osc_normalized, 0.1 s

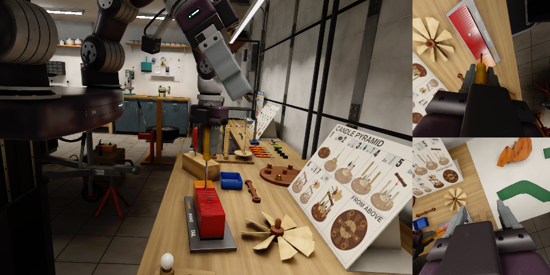R 438 -262 380, 56 -10 -82, -18 -98 0, 70. L 403 39 203, 1 -1 -100, -84 54 -1, 27. Base. Camera 388 -634 386, 1 98 -22, 100 0 5

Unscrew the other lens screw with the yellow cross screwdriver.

[-0.002, -0.001, 0.001, 0.000, 0.000, 0.000, -0.49, 0.000, 0.000, 0.000, -0.007, 0.001, 0.316, 1.00, 0.000, 0.000, 0.000]
